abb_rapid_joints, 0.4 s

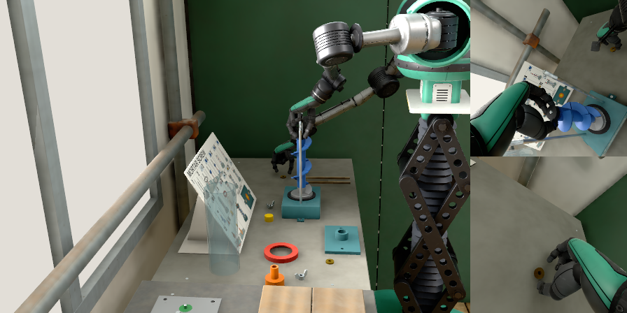R joints 23 24 -42 57 4 -38 54, 524 -260 31, 0 0 -100, 97 -25 0, 26, tips 15 18 124, 15 75 125, 6 43 74, -10 40 66, -21 39 59. L joints 90 29 -118 118 34 -71 86, 407 42 277, 7 22 -97, -95 30 0, 18, tips 16 -30 124, 25 -66 126, 5 -60 124, -10 -43 56, -22 -41 51. Torso joints 442. Base. Camera 165 1783 795, 25 -91 -32, -97 -25 -5
T_ROB_R: MoveAbsJ [23.3,24.2,-41.6,57.2,3.9,-37.6,54.5], vmax, fine, tool0;
T_ROB_R: g_MoveTo 26.0;
T_ROB_R: Set_thumb [15.0,18.3,124.5];
T_ROB_R: Set_index [14.9,75.2,124.9];
T_ROB_R: Set_middle [6.3,43.4,74.0];
T_ROB_R: Set_ring [-9.6,40.1,65.8];
T_ROB_R: Set_little [-21.1,39.5,59.5];
T_ROB_L: MoveAbsJ [90.2,29.2,-118.4,117.9,34.2,-71.4,85.7], vmax, fine, tool0;
T_ROB_L: g_MoveTo 18.1;
T_ROB_L: Set_thumb [15.8,-29.8,123.9];
T_ROB_L: Set_index [24.5,-65.9,125.7];
T_ROB_L: Set_middle [5.3,-60.0,123.9];
T_ROB_L: Set_ring [-10.1,-43.0,55.6];
T_ROB_L: Set_little [-21.8,-41.4,51.0];
Set_torso [441.6];
Set_base [0.0,0.0,0.0];

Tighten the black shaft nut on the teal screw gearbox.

T_ROB_R: MoveAbsJ [23.3,24.2,-41.6,57.3,3.8,-37.6,54.5], vmax, fine, tool0;
T_ROB_R: Set_thumb [15.3,18.5,124.4];
T_ROB_R: Set_index [14.9,75.4,124.8];
T_ROB_R: Set_middle [6.3,43.7,73.8];
T_ROB_R: Set_ring [-9.6,40.2,65.4];
T_ROB_R: Set_little [-21.6,39.5,59.6];
T_ROB_L: MoveAbsJ [90.2,29.1,-118.3,117.8,34.3,-71.3,85.5], vmax, fine, tool0;
T_ROB_L: g_MoveTo 20.3;
T_ROB_L: Set_thumb [15.8,-28.7,123.9];
T_ROB_L: Set_index [24.5,-67.0,125.7];
T_ROB_L: Set_middle [5.3,-61.0,123.9];
T_ROB_L: Set_ring [-10.4,-42.5,55.7];
T_ROB_L: Set_little [-21.1,-40.8,51.5];
Set_base [0.1,0.1,0.0];
